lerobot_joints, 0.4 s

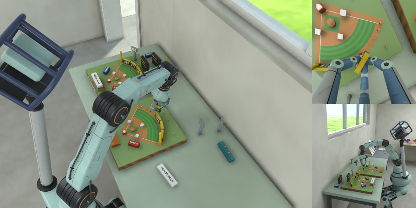R joints -14 19 75 9 78 -4, 493 169 104, -12 18 -98, 96 28 -6, 9, tips 0 -17 147, 8 6 145, -7 6 145. Torso joints 109. Base. Camera -78 -582 1154, 41 54 -74, 79 -61 -1
{"j1.pos": -14.2, "j2.pos": 19.3, "j3.pos": 75.5, "j4.pos": 8.7, "j5.pos": 77.6, "j6.pos": -4.1, "grip.pos": 6, "thumb_x.pos": 0.0, "thumb_y.pos": -17.2, "thumb_z.pos": 147.0, "index_x.pos": 8.2, "index_y.pos": 6.0, "index_z.pos": 145.0, "middle_x.pos": -7.3, "middle_y.pos": 6.2, "middle_z.pos": 144.9, "t1.pos": 108.8, "forward.pos": 0.0, "left.pos": 0.0, "turn_left.pos": 0.0}

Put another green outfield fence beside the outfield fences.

{"j1.pos": -16.4, "j2.pos": 20.9, "j3.pos": 76.5, "j4.pos": 10.8, "j5.pos": 74.5, "j6.pos": 6.6, "grip.pos": 0, "thumb_x.pos": 0.0, "thumb_y.pos": -7.1, "thumb_z.pos": 142.7, "index_x.pos": 7.8, "index_y.pos": 0.2, "index_z.pos": 143.6, "middle_x.pos": -5.8, "middle_y.pos": -0.7, "middle_z.pos": 142.7, "t1.pos": 108.8, "forward.pos": 0.0, "left.pos": 0.1, "turn_left.pos": 0.0}
